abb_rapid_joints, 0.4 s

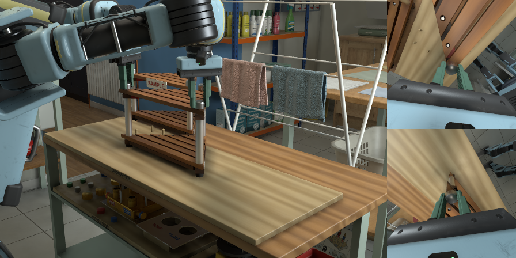R joints 126 38 -105 99 -78 84 165, 499 -189 224, 1 0 -100, -96 29 -1, 26. L joints 116 37 -89 110 97 -93 -165, 443 146 225, 0 0 -100, -85 -53 0, 27. Torso joints 463. Base. Camera -150 -1176 510, 51 81 -29, 84 -54 0
T_ROB_R: MoveAbsJ [126.4,38.1,-104.8,99.0,-77.6,83.8,165.4], vmax, fine, tool0;
T_ROB_R: g_MoveTo 25.9;
T_ROB_L: MoveAbsJ [115.7,37.5,-89.1,110.0,96.7,-92.7,-165.1], vmax, fine, tool0;
T_ROB_L: g_MoveTo 27.0;
Set_torso [463.4];
Set_base [0.0,0.0,0.0];

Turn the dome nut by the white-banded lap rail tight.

T_ROB_R: MoveAbsJ [123.6,38.5,-100.9,99.0,-79.5,85.9,114.1], vmax, fine, tool0;
T_ROB_R: g_MoveTo 40.9;
T_ROB_L: MoveAbsJ [117.4,37.5,-91.2,109.9,97.5,-91.1,-113.5], vmax, fine, tool0;
T_ROB_L: g_MoveTo 41.1;
